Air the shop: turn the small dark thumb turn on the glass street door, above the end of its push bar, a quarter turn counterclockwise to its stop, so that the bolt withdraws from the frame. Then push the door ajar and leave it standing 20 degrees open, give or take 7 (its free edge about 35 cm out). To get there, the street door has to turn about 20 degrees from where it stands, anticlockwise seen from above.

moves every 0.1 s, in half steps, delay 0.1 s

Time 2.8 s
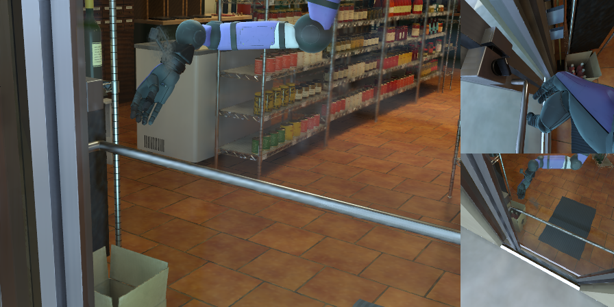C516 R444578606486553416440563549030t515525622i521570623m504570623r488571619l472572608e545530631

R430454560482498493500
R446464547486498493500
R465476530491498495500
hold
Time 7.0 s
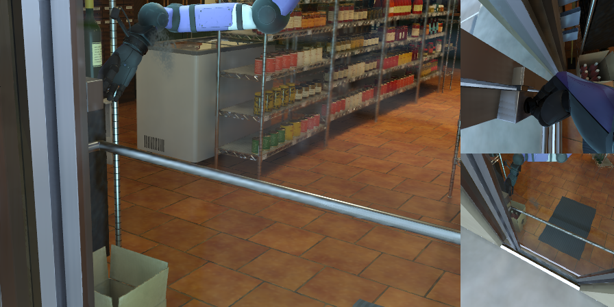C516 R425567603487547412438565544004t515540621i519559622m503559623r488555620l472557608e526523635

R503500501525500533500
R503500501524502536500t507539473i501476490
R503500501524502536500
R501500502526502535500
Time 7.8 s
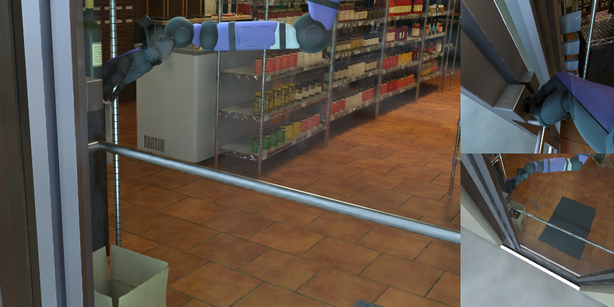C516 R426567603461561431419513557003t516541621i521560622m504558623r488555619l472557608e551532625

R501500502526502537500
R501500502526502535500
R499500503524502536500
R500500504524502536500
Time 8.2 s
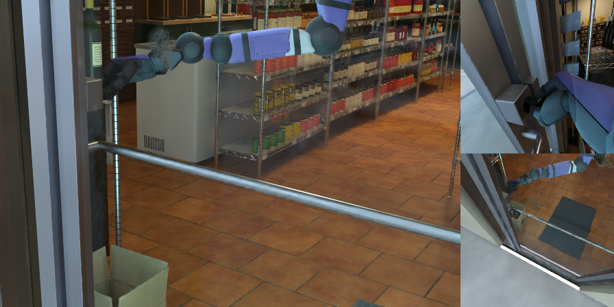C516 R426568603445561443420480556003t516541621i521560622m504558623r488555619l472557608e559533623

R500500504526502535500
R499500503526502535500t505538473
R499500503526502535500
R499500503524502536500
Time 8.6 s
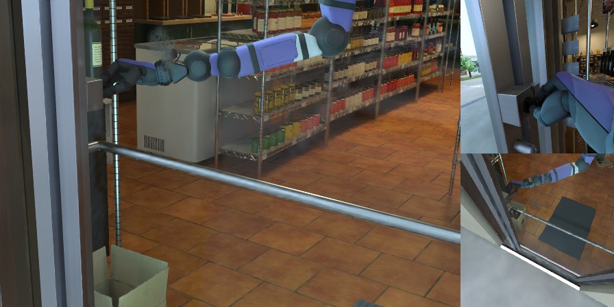C516 R426568602432556452427455552003t517541621i521560622m504558623r488555619l472557608e561533622

R499500503524502536500
R497500503526502537500
R497500503526502537500
R497498503524500536500
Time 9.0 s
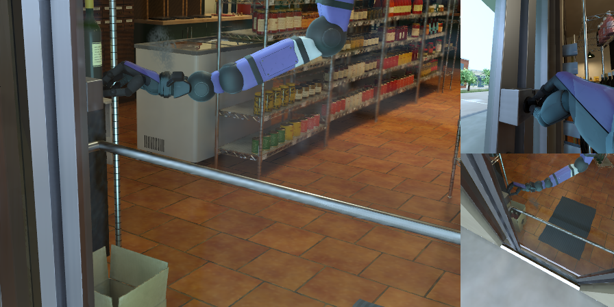C516 R426568602420545461441431542003t517541620i521560622m504558623r488555619l472557608e558533622

R497498503521500528500
R496496506516502522500
R495496504
R495494504503500507500t503538474i499475490
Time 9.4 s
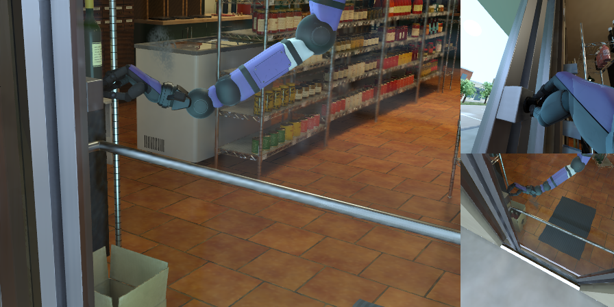C516 R426568603412534466456416531003t517541620i521560622m504558623r488555619l472557608e552532621

R495494504502500504500
hold
R498500501500500500500
hold
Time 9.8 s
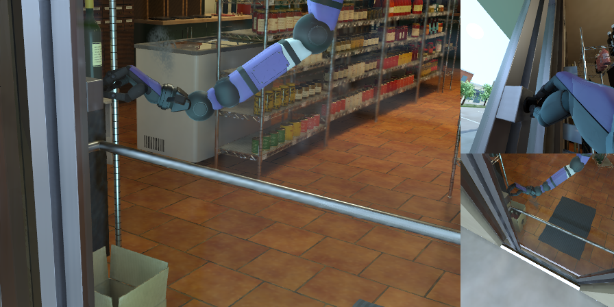C516 R426568602412532466457415530003t517541620i520561622m504558623r488555619l472557608e551532621

hold
hold
R500500500500500500500t503537475i500473489
hold
hold
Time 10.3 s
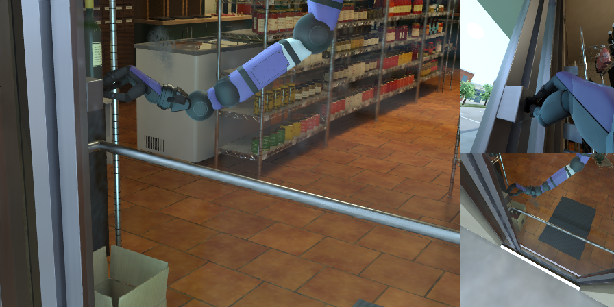C516 R426569602412533466457415530003t516541620i520561622m503558623r488555619l472557608e551532622

hold
Rt502535477i500474490
Rt500518491i500487496m501493497
Rt500499500i501500500m500501500
Rt500498500i500501500m500502500r500502500l500502500
Rt500498500i500502500m500502500r500504500l500504500
Rt500497500i499503500m500503500r500505500l500505500
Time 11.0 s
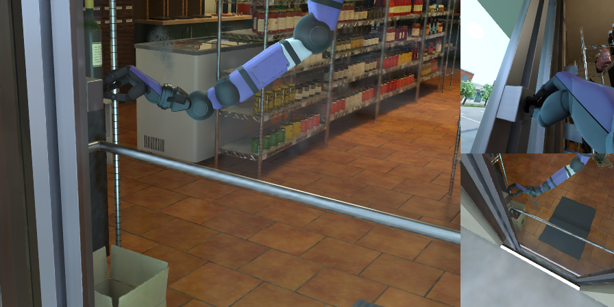C516 R427569602412533466457415530009t517539621i520564623m504561623r488557619l472559608e551532621

Rt499489500i500508500m500507499r500508500l500508500
Rt499490501i501507500r500509500l501506500
Rt499493501i501502500l500506500
Ri501497500
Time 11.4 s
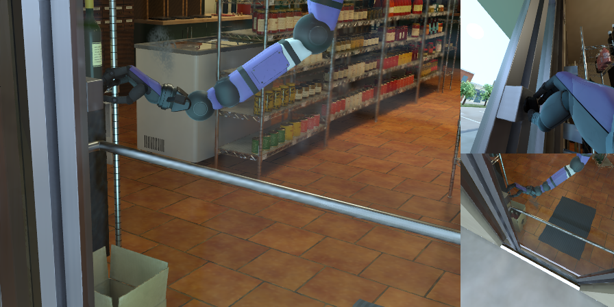C516 R426569602412533466457415530025t516529621i521570623m503567622r488567620l473567608e551532621

Rl500502500
R505498513
R516496532500502500500
R534500544498498494500
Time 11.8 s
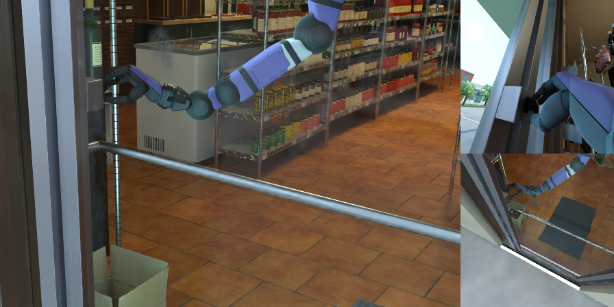C516 R427568604412533466457415530025t515528622i521567623m503568622r488568620l472569608e551532622

R551508539491492484500
R565520516487488475500
R572532480484486472500
R573540456483486470500
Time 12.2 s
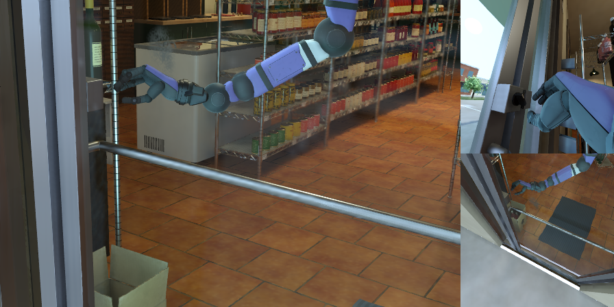C516 R438571609419541459445423532025t515528622i521567623m503568622r488568620l472569608e564534624

R574542449482486468500
R575542451482486468500
R573544452483484470500
R573544452485484469500
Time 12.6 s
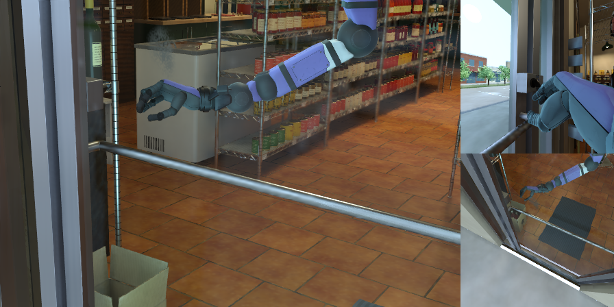C516 R454580599434551446426442535025t515528622i521567623m503568622r488568620l472569608e578533623

R572544450484484468500
R572544450482484468500
R570544451483486470500
R572544450485486469500
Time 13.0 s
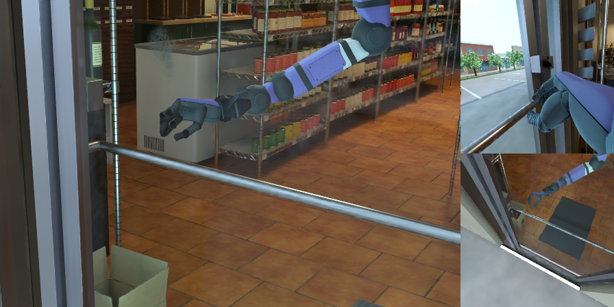C516 R470589588452557433412464531025t515528622i521567623m503568622r488568620l472569608e587532624

R572544450484484468500
R563540449483484470500
R547536448485488474500
R524526449490492482500
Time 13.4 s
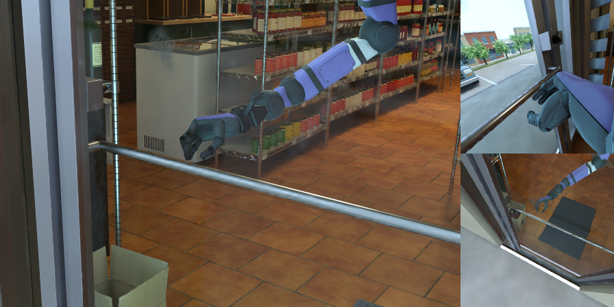C516 R485598577472557422404487525025t515528622i521567623m503568622r488568620l472569608e592531625

R499514451
R485504459
R478500468502498499500
R474500474
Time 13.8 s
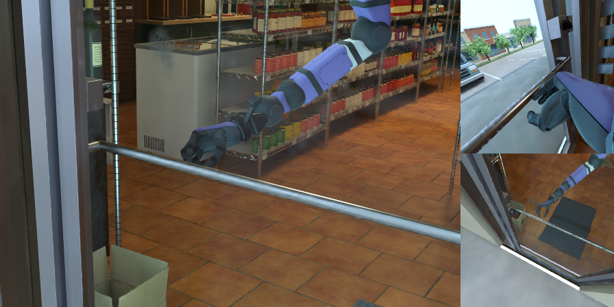C516 R485601568477556420403493522025t515528622i521567623m503568622r488568620l472569608e588532629

R469498468504498498500
R463498453504496498500i500505501
R455498441506494498500i501508502
R448498429506494500500i501511502
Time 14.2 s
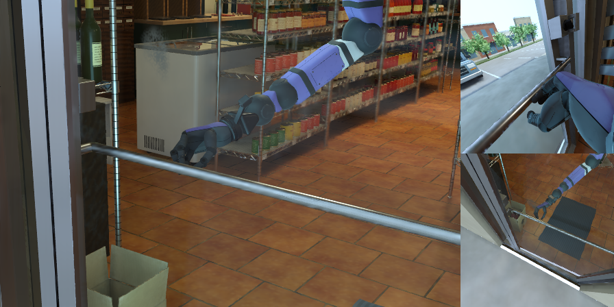C516 R479601564478558421403493522021t515528622i520560621m503568622r488568620l472569608e582533628

R443498422506494500500i501512502
R442498418508494499500i502513502
R440498419507494497500i502512502
R443496422508494499500
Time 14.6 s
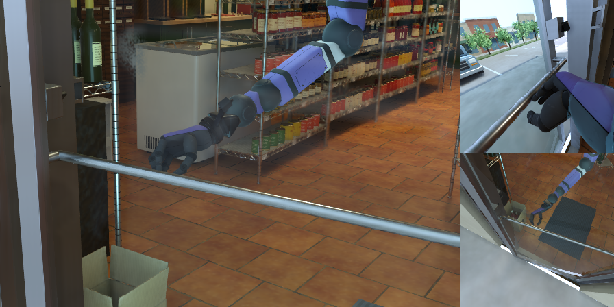C516 R467601548482562424402493517024t515528622i521566623m503568622r488568620l472569608e565534621

R444496424508496499500i501510501
R452496427508496499500
R456496432508496499500i500505500
R462496440506496500500i500503500
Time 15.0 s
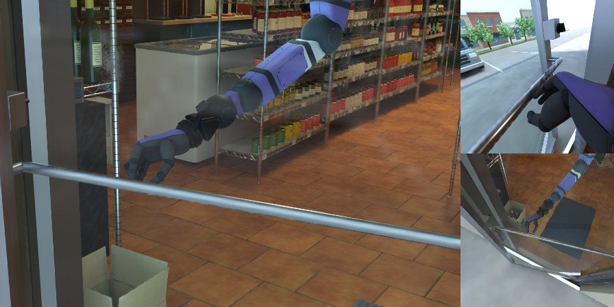C516 R457601533485567427401493514028t515528622i522573623m503568622r488568620l472569608e552531611

R466498445506496500500i500500501
R472500453506498498500i500498500
R478498459506498498500i500495500
R484500468i499495499
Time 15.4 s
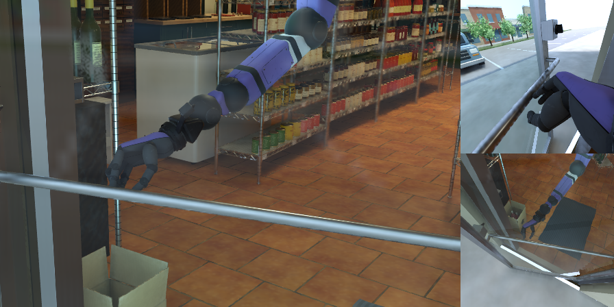C516 R452600524487569429401494512027t515528622i522572624m503568622r488568620l472569608e544528604

R487500475503498501500i499496499
R490500482
R493498488502500499500i500499500
R495500493
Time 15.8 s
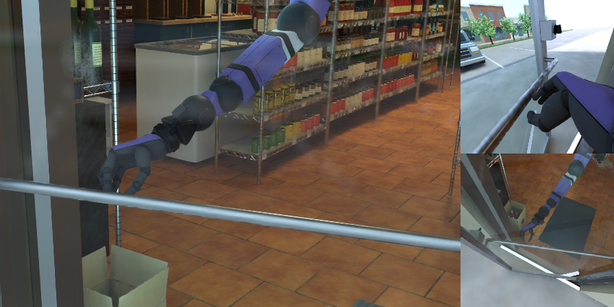C516 R449600519487570430401493511025t515528622i521567623m503568622r488568620l472569608e539525598

R498500496
hold
hold
R502500504t500498500i500502500m501501500r500502500l500502500
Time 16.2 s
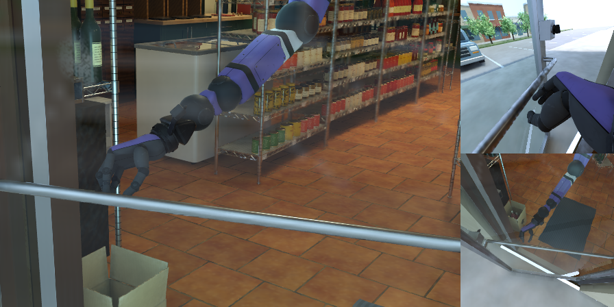C516 R449600519488570430401494511025t515528622i521567623m503568622r488568620l472569608e538524597

R512500519498500501500t500490500i500510500m501510500r500510500l500510499
R525498539494502502500t500482500i500518500m500518500r500514500l500516497
R539496562490502502500t500484500i500516500r500514500l500514497
R542488574488502503500i500509500r500510500
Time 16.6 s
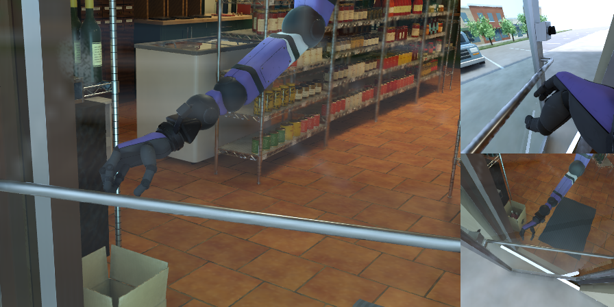C516 R452600524487569429401493512051t515515622i521581623m504581623r487579620l472582606e542527601

R543482582488504503500m500503500
R540476581488504503500
R536472580487502501500
R531468578488502503500
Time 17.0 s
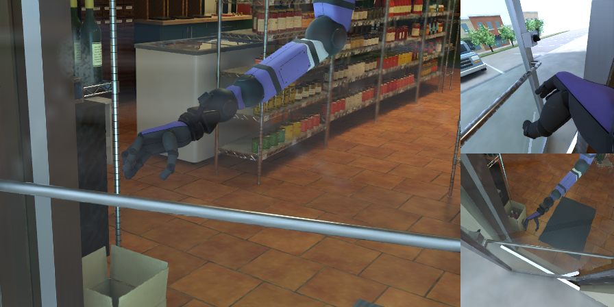C516 R461595540484563424401493515062t515509622i521586623m504586623r487587620l472587605e558533616

R526470567490502502500
R521476550494502500500
R510484528
R502494510498500501500
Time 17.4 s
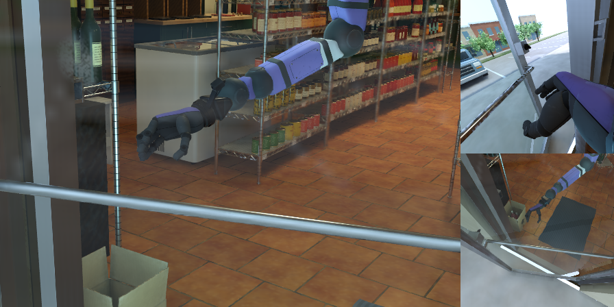C516 R466589553482558421402493517062t515509622i521586623m504586623r487587620l472587605e571534624

hold
hold
hold
R500500500
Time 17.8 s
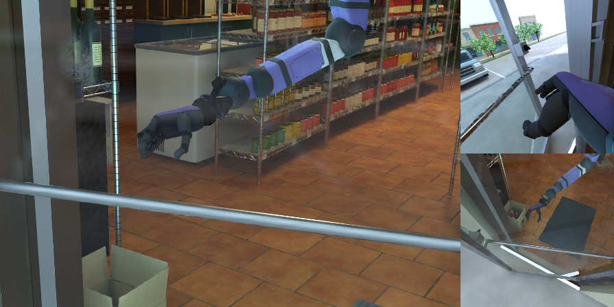C516 R466589553482558420402493517062t515509622i521586623m504586623r487587620l472587605e571534624

hold
hold
hold
hold
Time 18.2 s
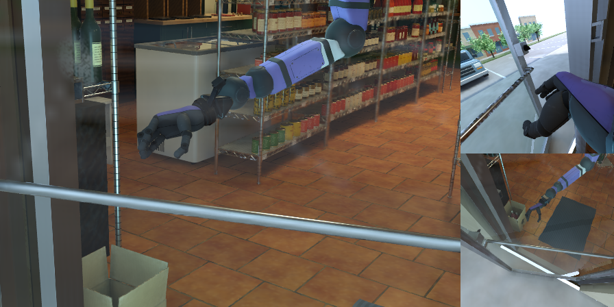C516 R466589553482557420402493517062t515509622i521586623m504586623r487587620l472587605e571534624

hold
hold
hold
hold
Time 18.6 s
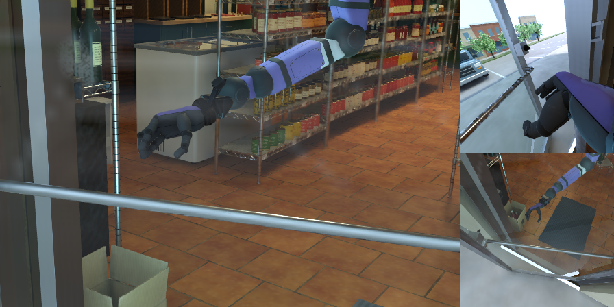C516 R466589553482557420402493517062t515509622i521586623m504586623r487587620l472587605e571534624

done
